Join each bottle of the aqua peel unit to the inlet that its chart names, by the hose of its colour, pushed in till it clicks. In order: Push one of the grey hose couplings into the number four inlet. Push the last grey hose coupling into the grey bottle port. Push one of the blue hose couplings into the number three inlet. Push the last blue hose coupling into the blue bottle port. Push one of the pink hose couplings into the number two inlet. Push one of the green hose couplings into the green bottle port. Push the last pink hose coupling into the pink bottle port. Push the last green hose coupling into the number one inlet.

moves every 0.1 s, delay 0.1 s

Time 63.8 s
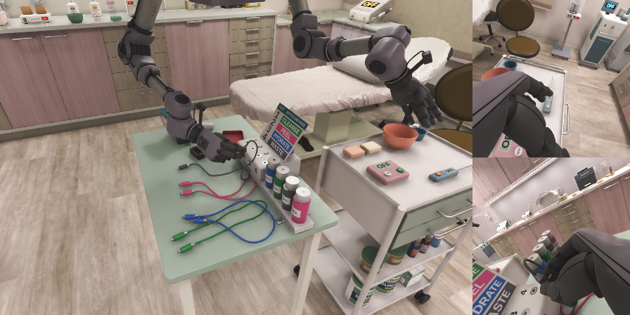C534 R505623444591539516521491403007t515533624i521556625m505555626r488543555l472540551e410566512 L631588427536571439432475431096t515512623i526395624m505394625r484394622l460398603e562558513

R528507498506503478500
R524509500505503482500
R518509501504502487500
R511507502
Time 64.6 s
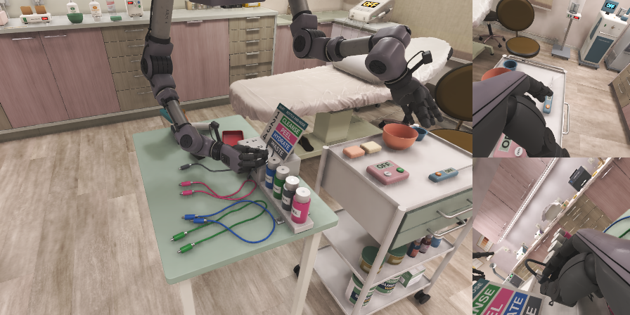C534 R520626443599502513513495401007t515534624i521556625m505555626r488543555l472540551e429575505 L631588427536571439432475431096t515512623i526395624m505394625r484394622l460398603e562558513

hold
R500503500502500499500
R499505499503500499500
R500505499
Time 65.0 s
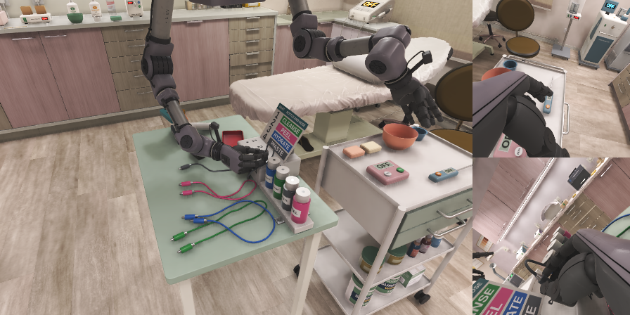C534 R520627443599501513513497401007t515534624i521556625m505555626r488543555l472540551e429575504 L631588427536571439432475431096t515512623i526395624m505394625r484394622l460398603e562558513

R500504500501500500500
R500504500
R500504500
R500504500
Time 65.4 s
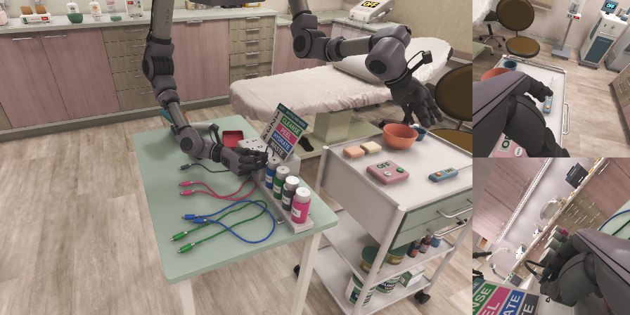C534 R520629443599501513513498401007t515534624i521556625m505555626r488543555l472540551e430575504 L631588427536571439432475431096t515512623i526395624m505394625r484394622l460398603e562558513

R500505501
R499505503
R499506503
hold
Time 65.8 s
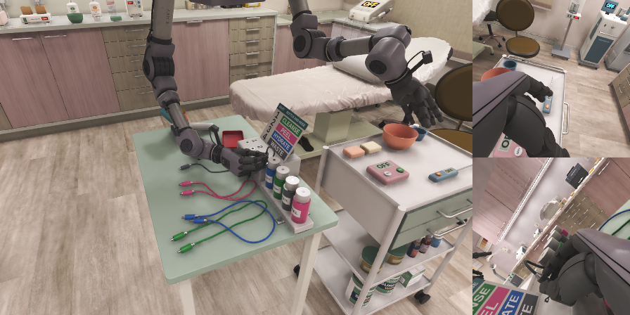C534 R520629443599500513513498401007t516534624i521557626m505555626r488543555l472540551e431575503 L631588426536571439432475431096t515512623i526395624m505394625r484394622l460398603e562558513

hold
hold
hold
R499506504
R499508505
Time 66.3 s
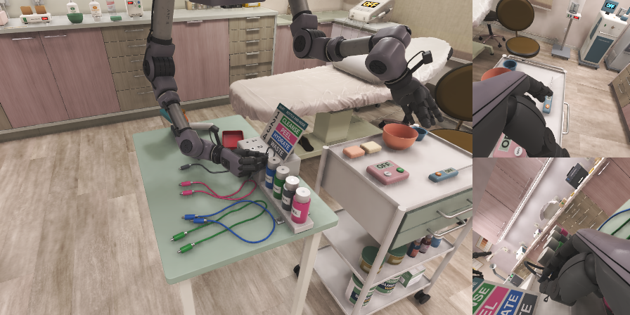C534 R520629443599500513513498401007t516534624i521557626m505555626r488543555l472540551e432576503 L631588426536571439432475431096t515512623i526395624m505394625r484394622l460398603e562558513

R499510506
R499512507
R499512507
R498513508
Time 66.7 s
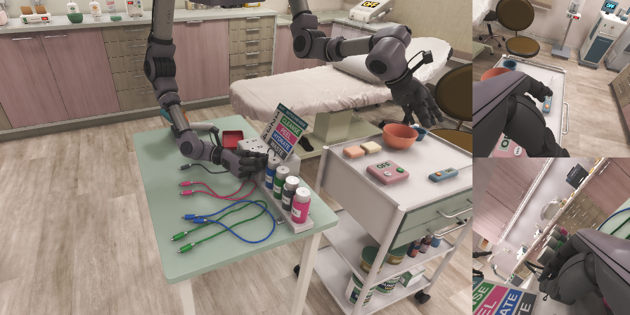C534 R521630443599499513513497401006t518536624i521558626m505556626r488543555l472540551e433576502 L631588426536571439432475431096t515512623i526395624m505394625r484394622l460398603e562558513

Rt502538480i498476489m500478488
hold
hold
R498510511
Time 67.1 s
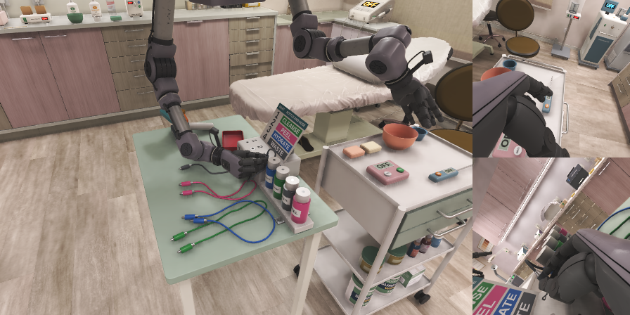C534 R520631443599499513513497401006t519537624i522560627m505556627r488543555l472540551e433576502 L631588426536571439432475431096t515512623i526395624m505394625r484394622l460398603e562558513

R497509513
R497510513
R498512513
R498512512
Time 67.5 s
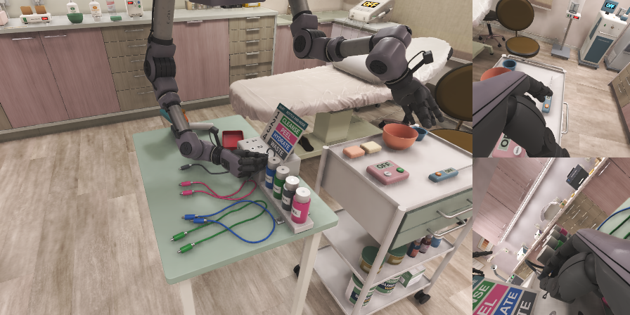C534 R520630444599499513513496401006t518539624i522561627m505559628r488543555l472540551e432576503 L631588426536571439432475431096t515512623i526395624m505394625r484394622l460398603e562558513

hold
hold
hold
R497512512i498473488m500473485
R497513513
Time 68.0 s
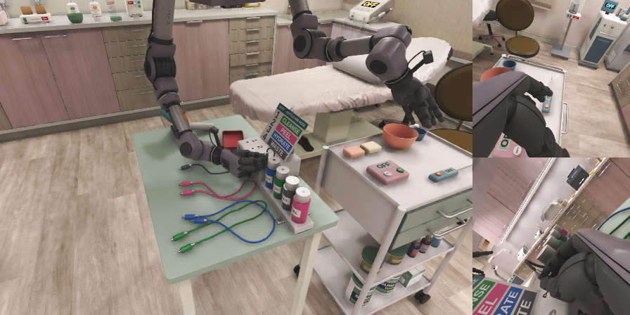C534 R520631444599499513513496401006t518540623i522561627m505560628r488543555l472540551e433576503 L631588426536571439432475431096t515512623i526395624m505394625r484394622l460398603e562558513

R498513514
R499512512
hold
hold
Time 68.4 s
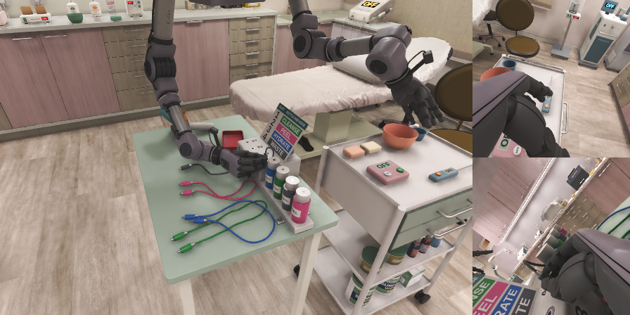C534 R520631445599499513513496401006t516540623i522561627m505561629r488543555l472540551e433576503 L631588426536571439432475431096t515512623i526395624m505394625r484394622l460398603e562558513

R499509509
R499506507
R500503504
R500500502
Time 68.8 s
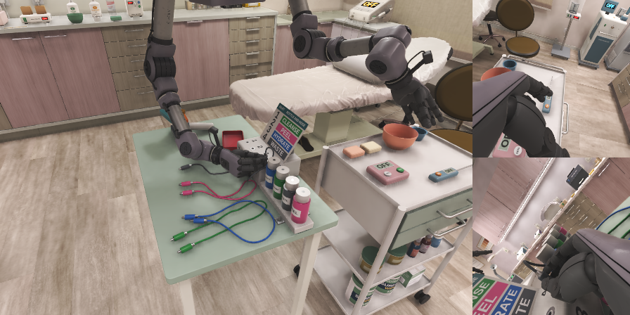C534 R520631445599500513513496401006t516540623i522561627m505561629r488543555l472540551e432576503 L631588426536571439432475431096t515512623i526395624m505394625r484394622l460398603e562558513

R500500502
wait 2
Rt505531484i498476490m500476487r500500501l500500501
Rt502514494i499488495m500487492r500499505l500499504
Rt501495500i500501498m500501496r500498508l500499506
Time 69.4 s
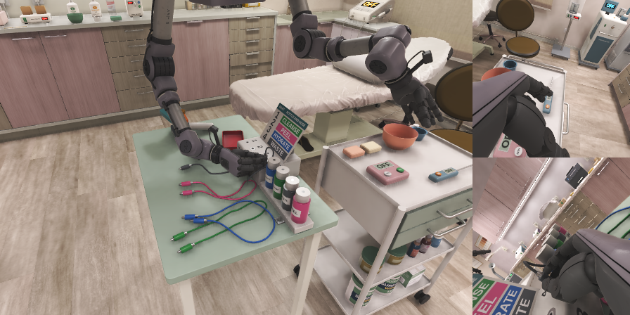C534 R520631445599501513513498401006t515540623i522560627m505560629r488543556l472540551e431576504 L631588427536571439432475431096t515512623i526395624m505394625r484394622l460398603e562558513

Rt500488501i501506499m500506497r500499507l501498507
Rt500487501i501507499m500507498r500499506
Rt500488501m500505498l500499503
Rt500496500i500502499m500504499
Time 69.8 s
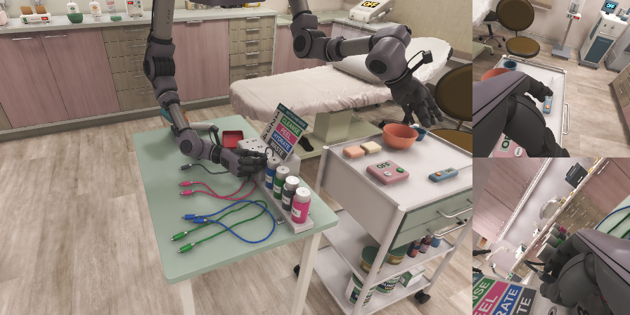C534 R520631445599501513513498401020t515530624i522566626m505565625r489541564l473538558e431576504 L631588427536571439432475431096t515512623i526395624m505394625r484394622l460398603e562558513

hold
Ri500499500
Rt500501500
Rm500501501
hold
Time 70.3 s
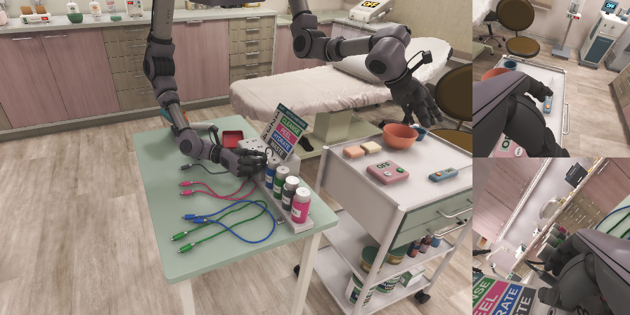C534 R520631445599501513513498401026t515527624i522567625m505568625r489540566l473538559e431575504 L631588427536571439432475431096t515512623i526395624m505394625r484394622l460398603e562558513

Rm500500501
R502499498501500500500
R504496496502500499500
R505496496m500500501
R503497497m500500501
hold
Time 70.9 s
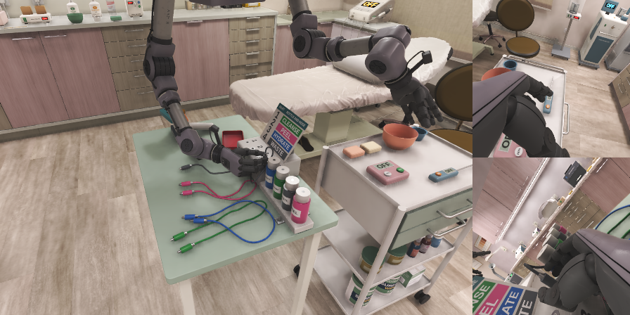C534 R521630444599500513513500401025t515527624i522567625m505566625r489540566l473538559e431576504 L631588427536571439432475431096t515512623i526395624m505394625r484394622l460398603e562558513

hold
hold
Ri500499500m500500501
Rt500504500i500496500m500496500
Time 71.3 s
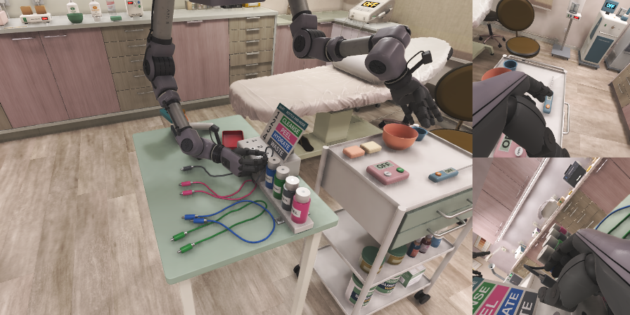C534 R521630444599500513513500401024t515527624i522567625m505565625r489540566l473538559e431576504 L631588427536571439432475431096t515512623i526395624m505394625r484394622l460398603e562558513

Ri500496500m500495500
Rt500504500i500495500m500495500
Rt500504500i500495500m500495500
Ri500495500m500495500
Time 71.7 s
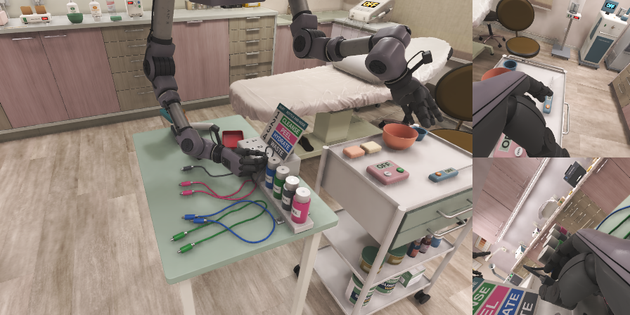C534 R521629444599500513513500401016t515530624i522563625m505560625r489540566l473538559e431576504 L631588427536571439432475431096t515512623i526395624m505394625r484394622l460398603e562558513

Rt500499500i500495500m500499500
Ri500495500
Ri500495500
Rt501514497i500494498m500493497r500500499l500500499
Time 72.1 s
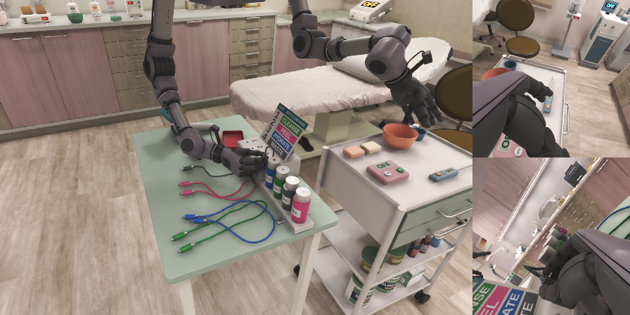C534 R521629444599500513513500401013t515530624i521558626m505558626r489540566l473538559e431576503 L631588427536571439432475431096t515512623i526395624m505394625r484394622l460398603e562558513

Rt503528490i499488494m500486493r500500497l500500497
Rt505539481i498481490m500480489
Rt505538481r500500497
Rr500500497l500500498
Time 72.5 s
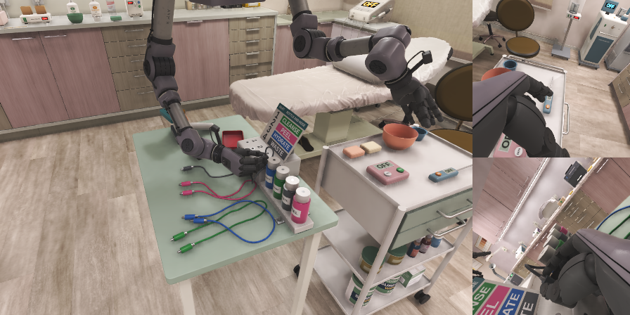C534 R521629444599500513513500401009t515533624i521557625m505557625r489540563l473538557e432576503 L631588427536571439432475431096t515512623i526395624m505394625r484394622l460398603e562558513

Rl500500498
Ri498480491m500480489r500500497l500500498
Rt505537481r500501497l500500498
R500501500
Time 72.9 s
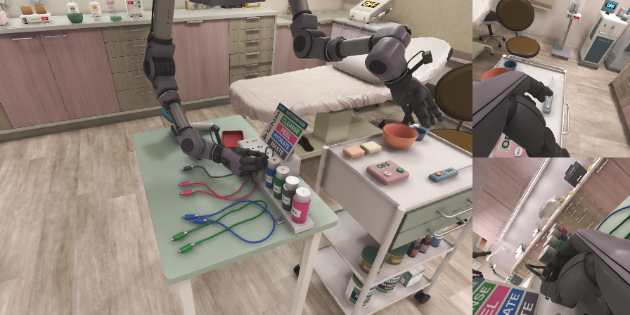C534 R521629444599500513513500401008t515534624i521557625m505557625r489540560l473538555e431576503 L631588427536571439432475431096t515512623i526395624m505394625r484394622l460398603e562558513

R500502501r500501497l500501498
R500504502
R500506503
R500508504m500479489r500501499l500501499
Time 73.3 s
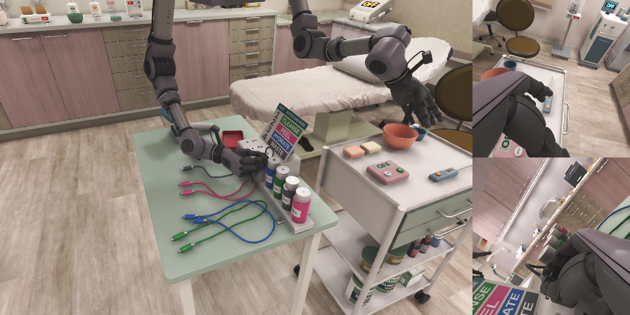C534 R521630444599499513513499401008t515534624i521557625m505557625r488542556l473539553e432576503 L631588427536571439432475431096t515512623i526395624m505394625r484394622l460398603e562558513

R500509505
R500510505
R500510506l500501499
hold
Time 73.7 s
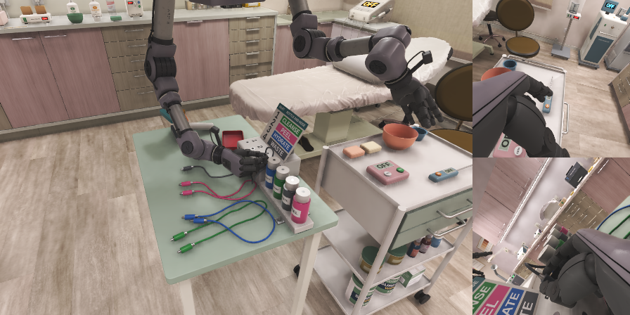C534 R521630444599498513513498401008t516534624i521557625m505557625r488543556l472539552e433576503 L631588426536571439432475431096t515512623i526395624m505394625r484394622l460398603e562558513

hold
R500507505
R500504504
R500501502
R500500501
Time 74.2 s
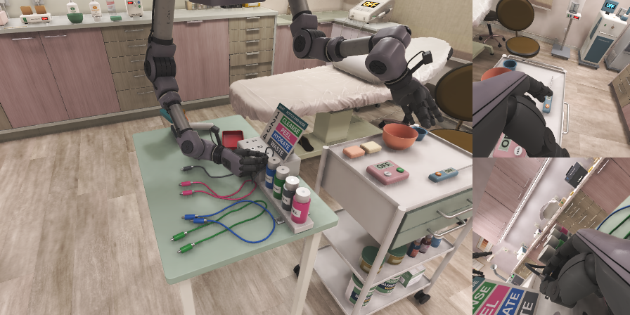C534 R521630444599499513513499401008t516534624i521557625m505557626r488543556l472540551e432576503 L631588426536571439432475431096t515512623i526395624m505394625r484394622l460398603e562558513

R500500501
hold
hold
Rt505534484i498481492m500481490r500500501
R499501501t502519493i499492496m500492495r500499504l500499503
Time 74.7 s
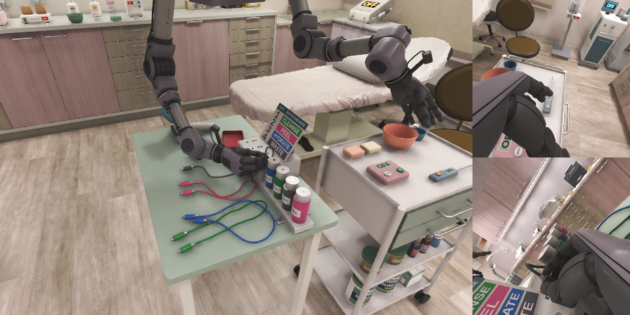C534 R521629444599500513513500401008t515534624i521557625m505557626r488543556l472540551e431576504 L631588427536571439432475431096t515512623i526395624m505394625r484394622l460398603e562558513

Rt501500500i500505500m500505499r500499505l501497506
Rt500493501i501509500m500509500r500497507l500499505
R499501500t500492501i501509500m500509500r500498507l500499505
R498500499t499492501i501507500m500508500r500499505l500500504
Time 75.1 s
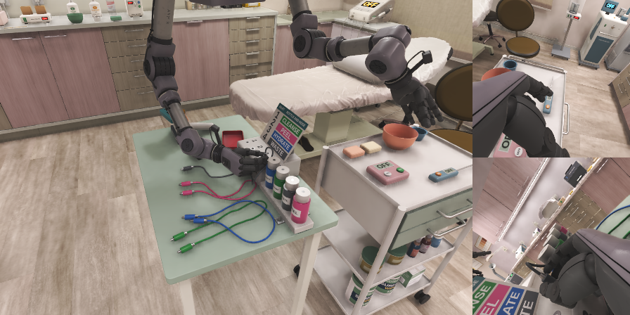C534 R521630444599500513513500401017t515531624i522563625m505563625r489540562l473538556e431576504 L631588427536571439432475431096t515512623i526395624m505394625r484394622l460398603e562558513

R496498498t500497500i500502500m500506500
R492496499500500501500m500505500
R484495499499500506500
R475494500497499511500m500501500
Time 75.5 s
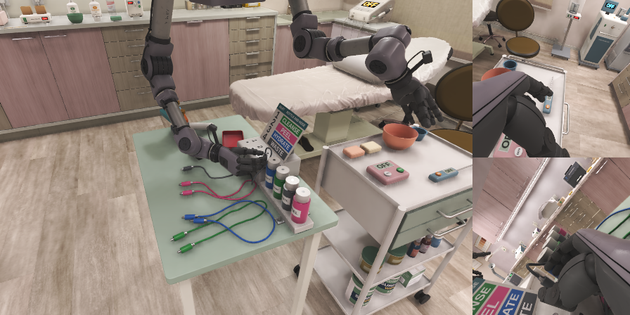C534 R518629444599502513513500401027t515527624i522567625m505569625r489540566l473538560e429575504 L631588427536571439432475431096t515512623i526395624m505394625r484394622l460398603e562558513

R466493502495497518500m500498500
R461492504494497522500m500497500
R464494505494497521500
R471496506495498518500m500498500
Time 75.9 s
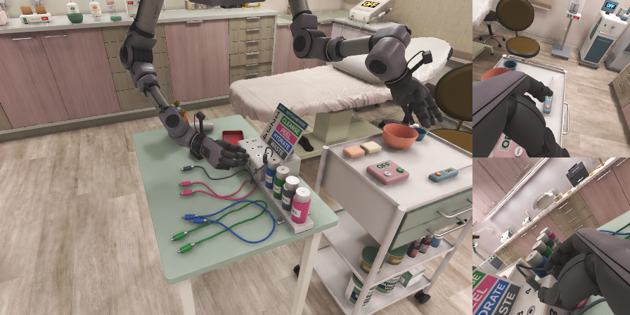C534 R503627445594530516518497402026t515527624i522567625m505568625r489540566l473538560e412567508 L631588427536571439432475431096t515512623i526395624m505394625r484394622l460398603e562558513

R474497506495498517500
R474498507495498516500
R474499507495498516500
R474500508495499517500
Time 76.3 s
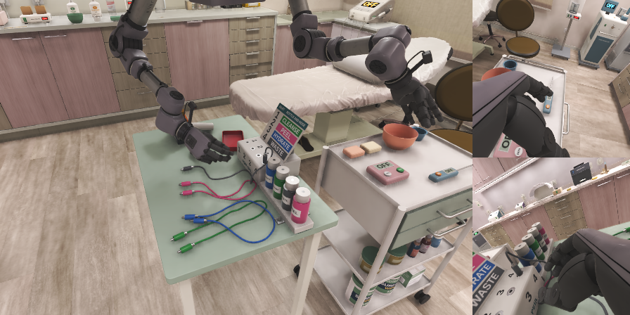C534 R490626448583554516523495403025t515527624i522567625m505567625r489540566l473538560e402559516 L631588427536571439432475431096t515512623i526395624m505394625r484394622l460398603e562558513

R470502510495498520500
R464504513494498524500
R462506514493498525500
R463508515493497525500
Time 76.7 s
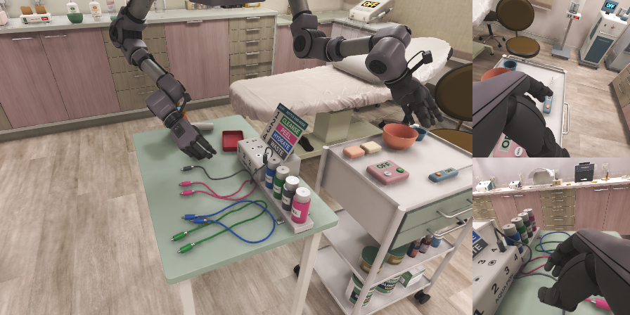C534 R473628453557581512529494404025t515527624i522567625m505567625r489540566l473538560e399552530 L631588427536571439432475431096t515512623i526395624m505394625r484394622l460398603e562558513

R464513516494497526500
R466516516493497526500
R473519514493497526500
R482519511494498525500
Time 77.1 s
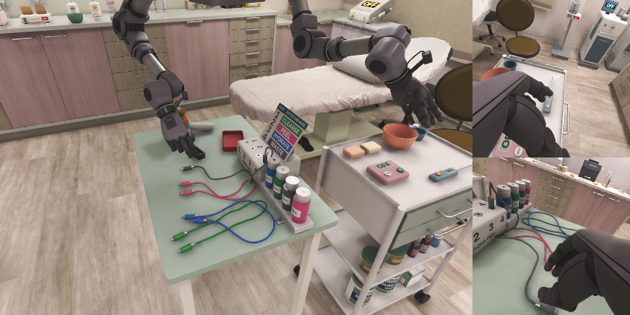C534 R459633458527596506535496406025t515527624i522567625m505567625r489540566l473538560e400548537 L631588427536571439432475431096t515512623i526395624m505394625r484394622l460398603e562558513

R492516506495498521500
R497513503496498516500
R499507501498499508500
hold
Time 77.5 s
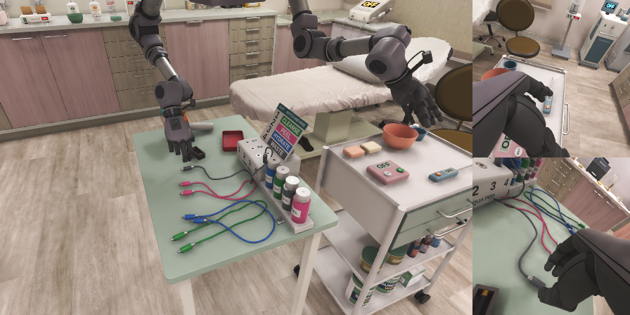C534 R455639461499600500538500407025t515527624i522567625m505567625r489540566l473538560e411552545 L631588427536571439432475431096t515512623i526395624m505394625r484394622l460398603e562558513

hold
R500500500500500500500
R501502500
R502508497
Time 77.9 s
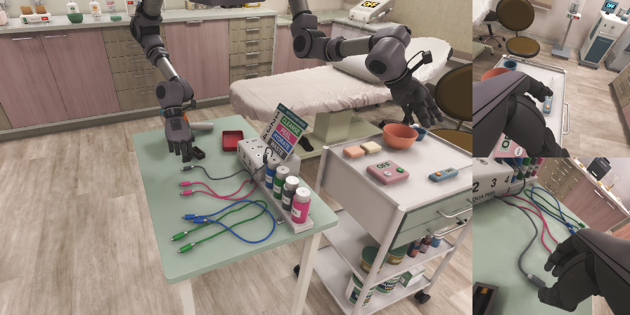C534 R454640460498600499538500407025t515527624i522567625m505567625r489540566l473538560e412552545 L631588427536571439432475431096t515512623i526395624m505394625r484394622l460398603e562558513

R504515495
R505520495500501500500
R504520496
R502516498
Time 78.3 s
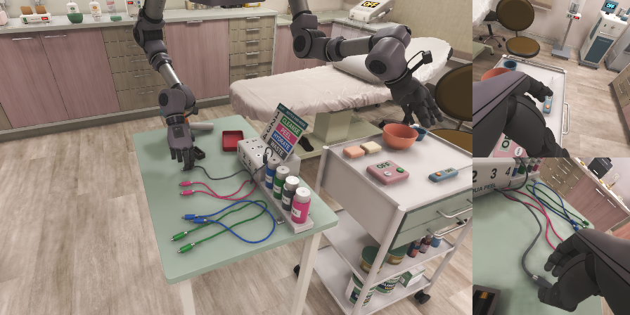C534 R456647459499600499537500407025t515527624i522567625m505567625r489540566l473538560e415556543 L631588427536571439432475431096t515512623i526395624m505394625r484394622l460398603e562558513

R500510499
R500505500
hold
Rt500501500
hold
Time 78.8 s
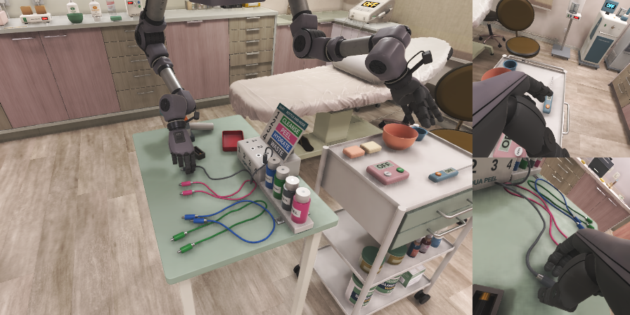C534 R456650458499600499537500407025t515526624i522567625m505567625r489540566l473538560e417558541 L631588427536571439432475431096t515512623i526395624m505394625r484394622l460398603e562558513

Rt500502500i500498500m500499500
Rt500505500i500495500m500496500
hold
Rt500506500i499495500m500496500
Rt500506500i500495500m500496500
Rt500506500i500495500m500496501
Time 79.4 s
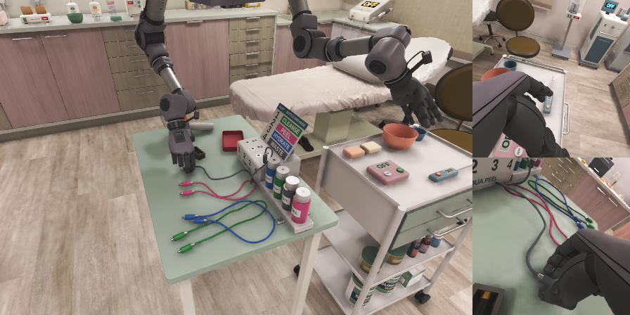C534 R456650458499600500537500407018t515528625i522561625m505562625r489540566l473538560e417558541 L631588427536571439432475431096t515512623i526395624m505394625r484394622l460398603e562558513

Rt500508499i499494500m500496500
Rt500509499i499494500m500495500
Rt500510499i499494500m500494500
Rt500505499i500498499m500499500
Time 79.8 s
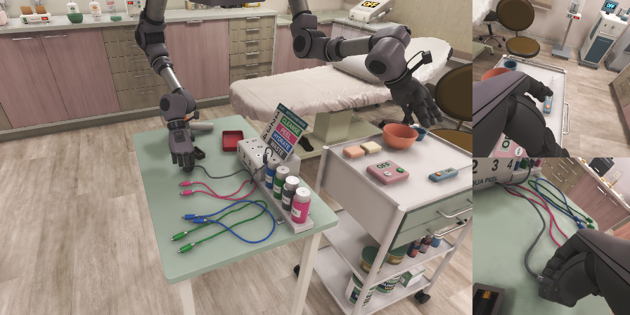C534 R456650458499600500537501407012t515530626i521556626m505558626r489540566l473538560e417558541 L631588427536571439432475431096t515512623i526395624m505394625r484394622l460398603e562558513

Rt502519494i499492497m500494497r500500499l500500499
Rt504534486i499485493m500488493r500500497l500500497
Rt506543478i498480490m500483490
Rr500500497
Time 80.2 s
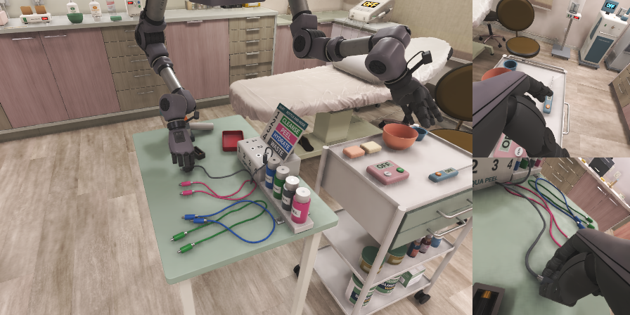C534 R456650459499600500537501407009t515532625i521555626m505556625r489540564l473538558e417558541 L631588427536571439432475431096t515512623i526395624m505394625r484394622l460398603e562558513

Rt506541479i498478490m500482490r500500497l500500498
Rl500500498
Rr500500497l500500498
R500501499r500501497l500500498
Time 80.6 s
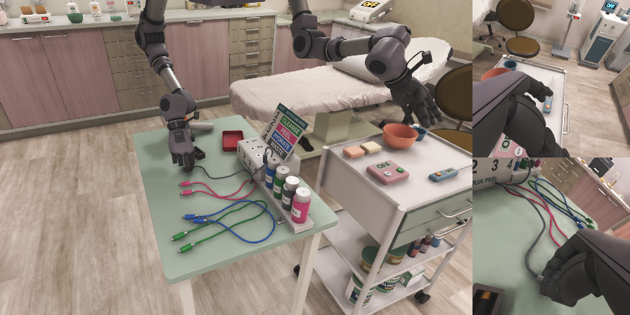C534 R456650458499600500537500407008t514533625i521555626m505556625r489540561l473538555e417558541 L631588427536571439432475431096t515512623i526395624m505394625r484394622l460398603e562558513

R500495499
R501487498r500501498l500501498
R504475495502501495500
R509466491504501489500t506540480i498477489r500501498l500501498
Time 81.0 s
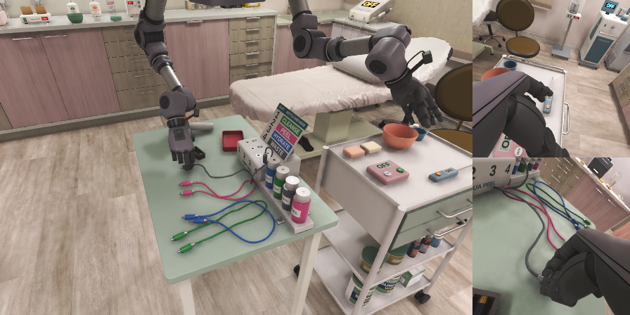C534 R457644457502600501536500407008t514533625i521556626m505556625r488541557l473539553e415556542 L631588427536571439432475431096t515512623i526395624m505394625r484394622l460398603e562558513

R517459483507500483500
R527457475509500478500
R536460469509500476500r500501499l500501499
R540467467510500476500
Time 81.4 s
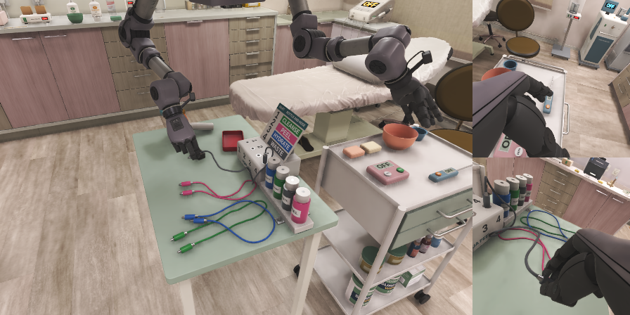C534 R467628450527596510536500407008t514533625i521555626m505556625r488542556l473539552e405555534 L631588427536571439432475431096t515512623i526395624m505394625r484394622l460398603e562558513

R542475467510501476500
R543478464509501476500
R545482463509501476500
R547486463510501476500
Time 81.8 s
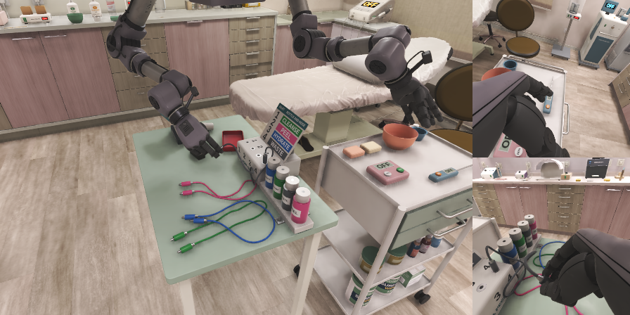C534 R490616433562575524535500406008t514533625i521555626m505556625r488543555l472540551e403561508 L631588427536571439432475431096t515512623i526395624m505394625r484394622l460398603e562558513

R548490464510501476500
R548493464509501476500
R549496464509501477500
R551500465510501476500
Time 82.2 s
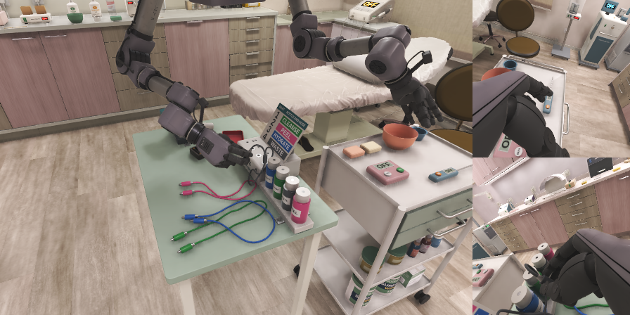C534 R509611420582548531535501406008t514533625i521555626m505556625r488543555l472540551e413568495 L631588427536571439432475431096t515512623i526395624m505394625r484394622l460398603e562558513

R547504470510501476500
R541506476509502478500
R533509483507502482500
R528510490506501486500
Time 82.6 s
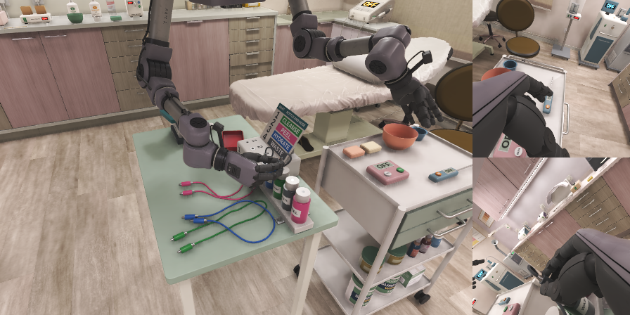C534 R530611407594509534534501406008t514533625i521555626m505556625r488543555l472540551e438574476 L631588427536571439432475431096t515512623i526395624m505394625r484394622l460398603e562558513

R520509495
R512507499501500498500
R505505501
hold
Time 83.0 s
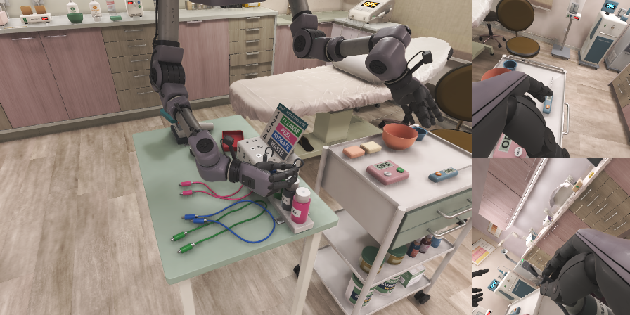C534 R536614406594502534534502406008t514533625i521555626m505556625r488543555l472540551e445574472 L631588427536571439432475431096t515512623i526395624m505394625r484394622l460398603e562558513

hold
R500500500
Rt506542479m500481489
hold
R500502499
R501504499
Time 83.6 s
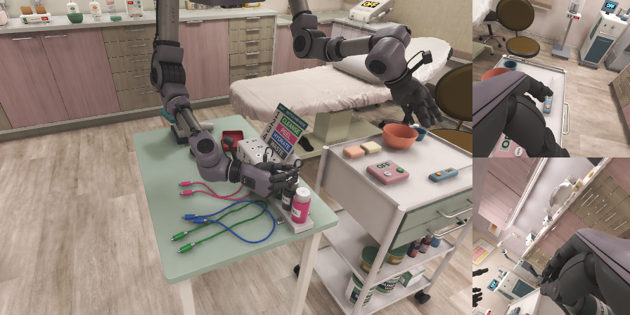C534 R536614406594502534534502406008t514533625i521555626m505556625r488543555l472540551e446574472 L631588427536571439432475431096t515512623i526395624m505394625r484394622l460398603e562558513

R501504499
R500504499
R500504500
R500503500
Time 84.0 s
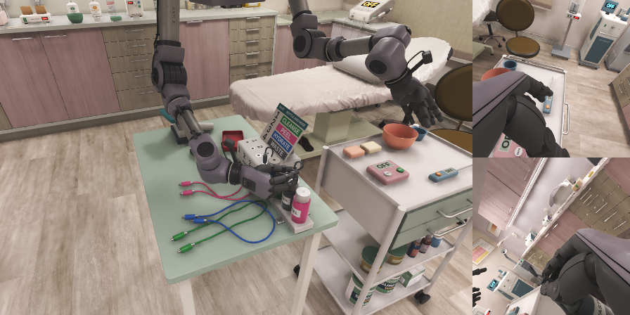C534 R537616405594502534534502406008t514533625i521555626m505556625r488543555l472540551e447573470 L631588427536571439432475431096t515512623i526395624m505394625r484394622l460398603e562558513

R500504501
R499505501
R499506502
R499507503
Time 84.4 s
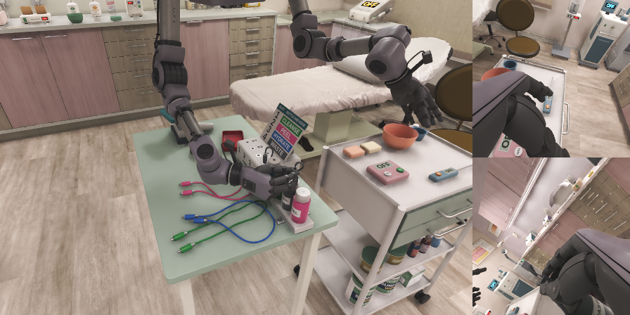C534 R537616405594501534534502406008t515533625i521556626m505556625r488543555l472540551e448573470 L631588427536571439432475431096t515512623i526395624m505394625r484394622l460398603e562558513

hold
hold
R498506504
R497508506
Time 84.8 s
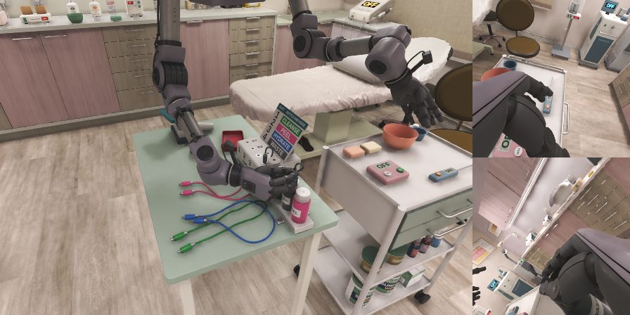C534 R537617406594501534534501406008t515533625i521556626m505556625r488543555l472540551e448573470 L631588427536571439432475431096t515512623i526395624m505394625r484394622l460398603e562558513

R497510508
R496512509
R496513509
R496514510
